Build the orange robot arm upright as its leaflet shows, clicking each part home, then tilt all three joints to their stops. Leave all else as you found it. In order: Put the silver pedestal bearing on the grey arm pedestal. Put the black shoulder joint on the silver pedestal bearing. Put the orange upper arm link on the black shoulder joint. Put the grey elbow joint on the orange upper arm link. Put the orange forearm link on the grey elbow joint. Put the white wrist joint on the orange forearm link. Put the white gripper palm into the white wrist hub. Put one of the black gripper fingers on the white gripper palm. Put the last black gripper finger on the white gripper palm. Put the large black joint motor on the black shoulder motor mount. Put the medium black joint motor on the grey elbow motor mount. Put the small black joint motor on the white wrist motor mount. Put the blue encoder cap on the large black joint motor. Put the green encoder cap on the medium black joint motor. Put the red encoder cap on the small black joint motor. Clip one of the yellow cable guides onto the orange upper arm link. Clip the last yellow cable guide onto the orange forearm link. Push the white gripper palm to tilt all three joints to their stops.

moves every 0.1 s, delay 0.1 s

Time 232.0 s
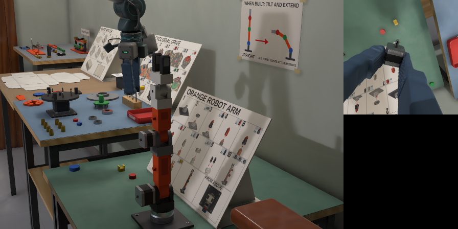C516 R473572580503600503530496595028e405451537

R503471450498534501500
R503474449497535501500
R503477449497535501500
R503480450497535500500
R503484450497535500500
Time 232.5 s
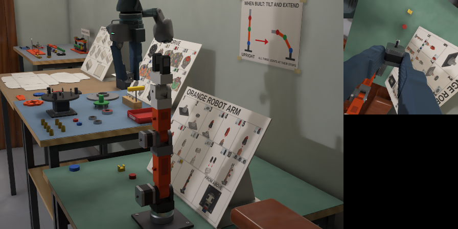C516 R474558554502600499581499558028e402438523

R503486450498535500500
R503489450498534499500
R503492450497534498500
R502495450497535498500
R502498450497535498500
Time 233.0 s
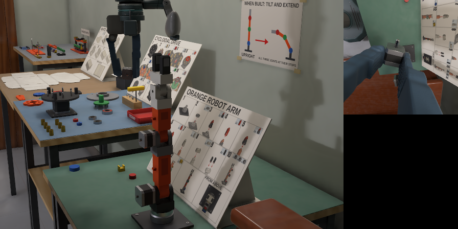C516 R476552528502600495600498498028e400432510

R503500450497534498500
R503501451497534498500
R503503452497534497500
R502504453497533497500
R501505458498530497500
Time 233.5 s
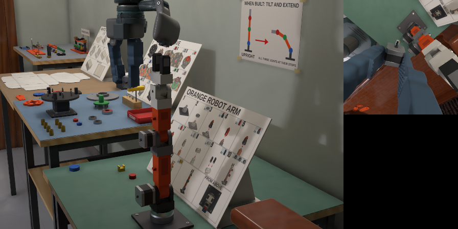C516 R478553501501599490578493438028e401431499

R501504465498525497500
R500503475498518498500
R500501484498512498500
R499500491499506499500
hold
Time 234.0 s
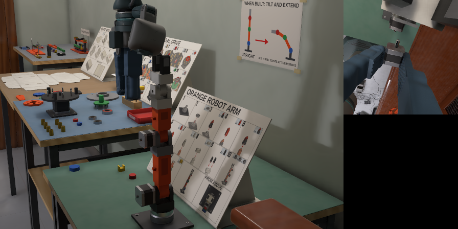C516 R478555485500599487546488412028e403432492

hold
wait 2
R499498501
R499499502
hold
hold
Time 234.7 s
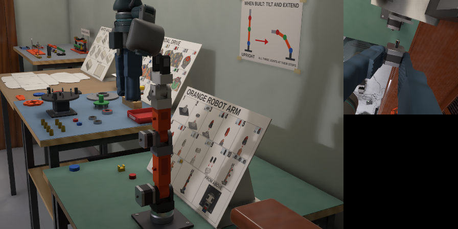C516 R478555484500599487545488412028e403433492

R498498501
hold
R499498501
R503498504501500500500
R508498508502501501500
R509497509503501501500
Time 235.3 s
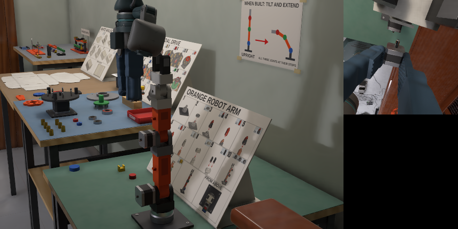C516 R480555485500599487545489411028e404433492

R508498508503500501500
R503498505
hold
hold
hold
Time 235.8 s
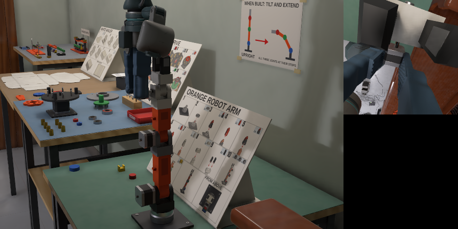C516 R483555488498600490545492411028e406435493

R499498500
R500498500
R501498500
R503499501
R503499503
R503498503
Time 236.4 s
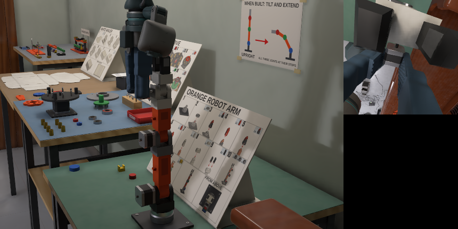C516 R484555488498600490545492411028e407436493

R503498503
R503498503
R503498503
R504498503
R504498503
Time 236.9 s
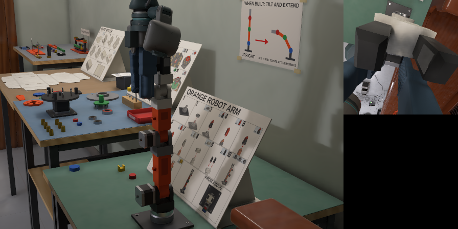C516 R486555489498600490545492411027e408437494

R505498503
R506498504
R508498504
R509498505
R499499501500500499500
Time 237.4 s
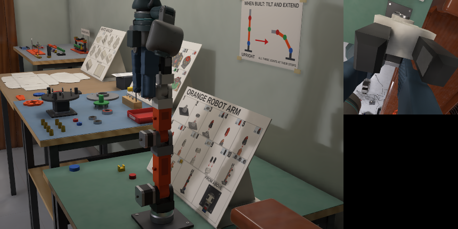C516 R487555490497599490545493411027e410439494

hold
hold
hold
hold
hold
R499498500500501499500
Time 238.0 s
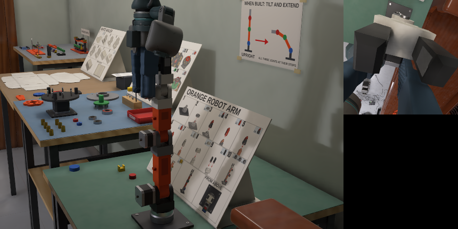C516 R487555490497600491545493411027e409438494

R497498499
R496498499500500499500
hold
hold
hold
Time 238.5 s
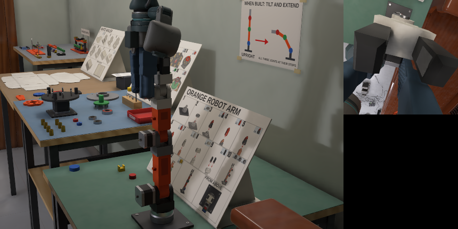C516 R486555489498600491545493411027e408437493

R498498500500500500519
hold
hold
hold
hold
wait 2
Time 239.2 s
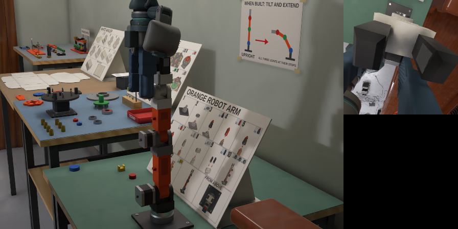C516 R486555489498600491545493411047e408437493

hold
R492498494
R484498489
R478497489499497500500
R476497494499493500500
R478495504500485501500
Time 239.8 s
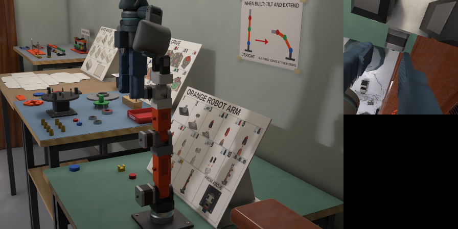C516 R478555485499600490549492413047e403433492

R482493513501477502500
R484492520501471503500
R485492522500468504500
R485492522500467504500
R484493523501466503500
